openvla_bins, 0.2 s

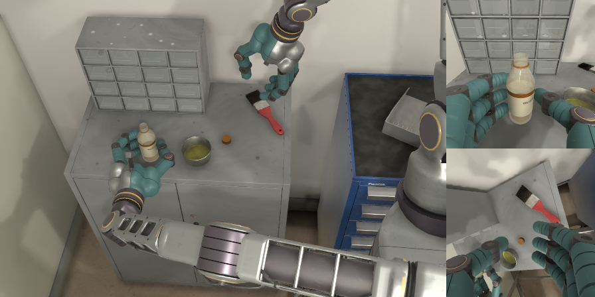R 111 -213 1543, -23 43 88, 87 50 -2, 50, tips 0 -41 232, 37 38 234, 0 38 234, -37 38 234. L -243 -9 1605, 9 -64 76, 100 4 -9, 53, tips 0 42 232, 37 -38 234, 0 -39 235, -37 -38 234. Camera 1317, -5 -61 -79

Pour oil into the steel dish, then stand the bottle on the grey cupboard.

128 128 128 128 128 128 63 128 128 128 128 128 128 128 128 128 128 128 128 128 128 128 128 128 128 70 128 130 128 128 126 128 128 126 128 128 127 128
